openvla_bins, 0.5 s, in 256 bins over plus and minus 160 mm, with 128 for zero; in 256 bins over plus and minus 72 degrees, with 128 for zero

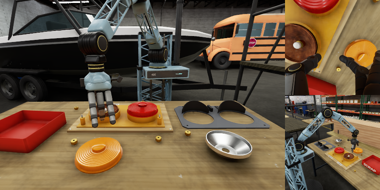R -178 74 610, 1 96 30, 35 27 -89, 56, tips 0 -48 176, 30 125 157, 0 32 178, -30 125 157. Base. Camera 341, -1 -95 -31

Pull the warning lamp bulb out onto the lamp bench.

122 118 157 129 130 129 49 128 138 127 128 126 130 128 116 125 128 125 130 128 128 128
